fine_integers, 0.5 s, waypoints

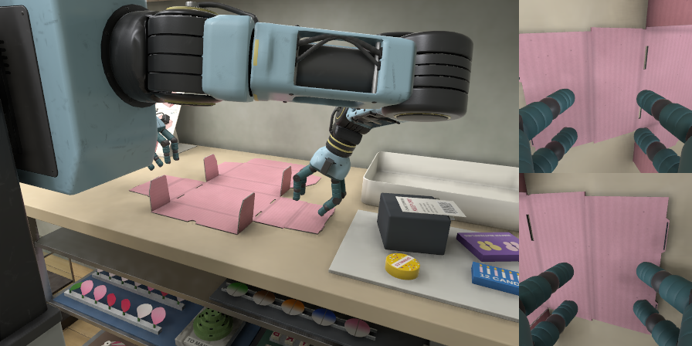R 454 -283 898, 0 37 -93, -2 -93 -37, 50, tips 19 -33 131, 19 33 131, -19 33 132, -19 -33 131. L 468 166 926, 0 -41 -91, -1 -91 41, 49, tips 18 33 131, 19 -33 131, -19 -33 131, -19 33 131. Base. Camera -280 -493 1223, 85 40 -33, 43 -90 1
45396,-28269,89767,-27670,230,27,4992,1853,-3328,13132,1857,3284,13095,-1857,3252,13159,-1857,-3280,13145,46770,16578,92611,27149,-205,-13,4934,1818,3279,13110,1857,-3275,13141,-1857,-3273,13071,-1857,3344,13098,0,0,0

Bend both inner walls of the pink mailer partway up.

45431,-30746,89752,-26503,219,-65,4984,1853,-3309,13130,1857,3321,13096,-1857,3320,13096,-1857,-3316,13148,46225,21554,89761,26508,-239,-87,4929,1814,3290,13111,1857,-3236,13087,-1857,-3342,13162,-1857,3306,13147,-1,-9,-2
